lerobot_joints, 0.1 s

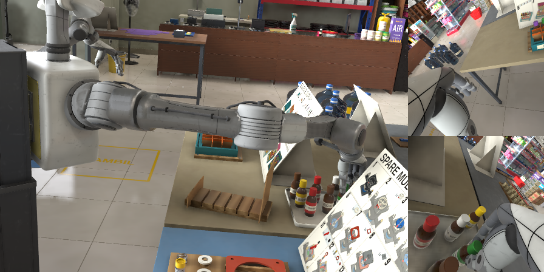R joints 66 76 -73 76 97 -42 -3, 741 -530 80, 0 0 -100, 96 27 0, 9, tips 16 34 135, 17 70 136, 7 47 80, -11 43 71. L joints 1 73 34 133 78 -97 32, 453 499 247, 0 0 -100, -100 0 0, 104, tips 9 10 133, 25 -112 135, 7 -113 135, -11 -113 131. Torso joints 632. Base. Camera -430 -1271 655, 60 74 -32, 79 -61 7
{"right_j1.pos": 66.2, "right_j2.pos": 76.0, "right_j3.pos": -72.8, "right_j4.pos": 76.3, "right_j5.pos": 97.4, "right_j6.pos": -42.1, "right_j7.pos": -2.8, "right_grip.pos": 9, "right_thumb_x.pos": 15.7, "right_thumb_y.pos": 33.5, "right_thumb_z.pos": 134.5, "right_index_x.pos": 16.7, "right_index_y.pos": 70.4, "right_index_z.pos": 135.7, "right_middle_x.pos": 6.9, "right_middle_y.pos": 46.9, "right_middle_z.pos": 80.0, "right_ring_x.pos": -10.6, "right_ring_y.pos": 43.4, "right_ring_z.pos": 71.2, "left_j1.pos": 1.2, "left_j2.pos": 73.0, "left_j3.pos": 34.4, "left_j4.pos": 132.7, "left_j5.pos": 77.9, "left_j6.pos": -97.3, "left_j7.pos": 32.5, "left_grip.pos": 100, "left_thumb_x.pos": 8.8, "left_thumb_y.pos": 9.9, "left_thumb_z.pos": 133.1, "left_index_x.pos": 24.9, "left_index_y.pos": -112.5, "left_index_z.pos": 134.8, "left_middle_x.pos": 6.5, "left_middle_y.pos": -112.6, "left_middle_z.pos": 135.3, "left_ring_x.pos": -11.3, "left_ring_y.pos": -113.2, "left_ring_z.pos": 131.3, "t1.pos": 632.0, "forward.pos": 0.0, "left.pos": 0.0, "turn_left.pos": 0.0}

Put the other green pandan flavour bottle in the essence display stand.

{"right_j1.pos": 66.2, "right_j2.pos": 76.0, "right_j3.pos": -72.8, "right_j4.pos": 76.4, "right_j5.pos": 97.3, "right_j6.pos": -42.0, "right_j7.pos": -2.6, "right_grip.pos": 0, "right_thumb_x.pos": 16.6, "right_thumb_y.pos": 37.6, "right_thumb_z.pos": 134.5, "right_index_x.pos": 16.7, "right_index_y.pos": 65.1, "right_index_z.pos": 135.9, "right_middle_x.pos": 6.8, "right_middle_y.pos": 46.9, "right_middle_z.pos": 79.6, "right_ring_x.pos": -10.6, "right_ring_y.pos": 43.4, "right_ring_z.pos": 71.2, "left_j1.pos": 1.2, "left_j2.pos": 73.0, "left_j3.pos": 34.3, "left_j4.pos": 132.7, "left_j5.pos": 77.9, "left_j6.pos": -97.3, "left_j7.pos": 32.5, "left_grip.pos": 100, "left_thumb_x.pos": 8.8, "left_thumb_y.pos": 9.9, "left_thumb_z.pos": 133.1, "left_index_x.pos": 24.9, "left_index_y.pos": -112.5, "left_index_z.pos": 134.8, "left_middle_x.pos": 6.5, "left_middle_y.pos": -112.6, "left_middle_z.pos": 135.3, "left_ring_x.pos": -11.3, "left_ring_y.pos": -113.2, "left_ring_z.pos": 131.3, "t1.pos": 632.0, "forward.pos": 0.0, "left.pos": 0.0, "turn_left.pos": 0.0}
